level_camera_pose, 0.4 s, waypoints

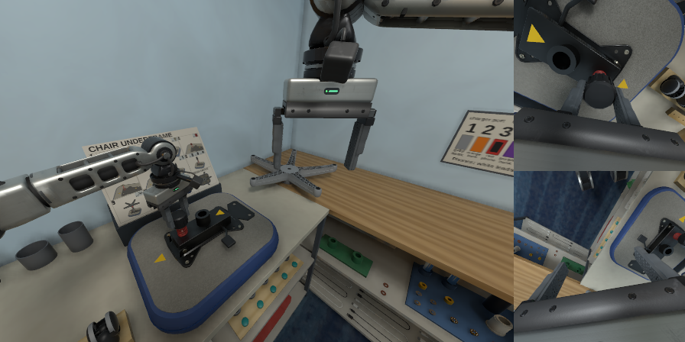R 95 115 261, 0 100 0, -100 0 3, 110. L -231 352 386, 1 100 0, -42 1 -91, 45. Base. Head 2 27. Camera 547, 0 46 89, 100 0 0
R524529315500600500400500503110 L442588346501600500458501409045 B500500500 E500500

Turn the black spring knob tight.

L442588346501600501455501411042
